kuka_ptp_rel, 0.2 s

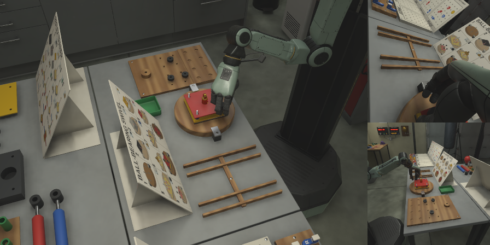R joints 36 -3 120 28 -92 -43, 469 -145 77, 0 0 -100, 97 26 0, 35, tips 18 28 149, 31 81 150, 8 82 150, -13 49 80. Torso joints 710. Base. Camera 1275 384 1071, -48 -45 -75, -67 75 -2

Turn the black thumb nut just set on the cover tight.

PTP_REL {A1 3.81, A2 -0.65, A3 0.58, A4 1.64, A5 -1.62, A6 -2.96}
GRIP(31.2)
SET_thumb({thumb_x 1.0, thumb_y 0.6, thumb_z -0.2})
SET_base({forward 0.1, left 0.0, turn_left 0.06})
